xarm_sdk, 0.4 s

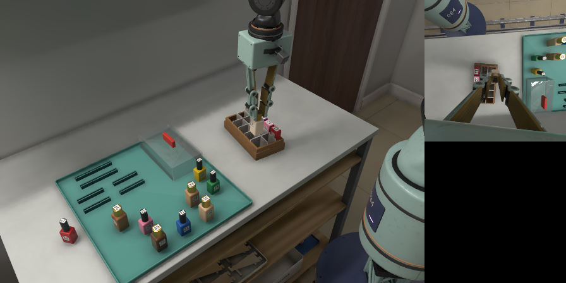R 521 -92 181, 2 2 -100, 84 54 2, 23. Base. Camera 528 831 827, 11 -76 -64, -99 -13 -2
arm.set_servo_cartesian([521.3, -91.6, 181.5, 178.7, -0.3, 122.6])
arm.set_gripper_position(109)
base.move(0.0, 0.0, 0.0)

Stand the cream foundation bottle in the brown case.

arm.set_servo_cartesian([511.3, -101.0, 174.0, 180.0, -0.2, 125.7])
arm.set_gripper_position(63)
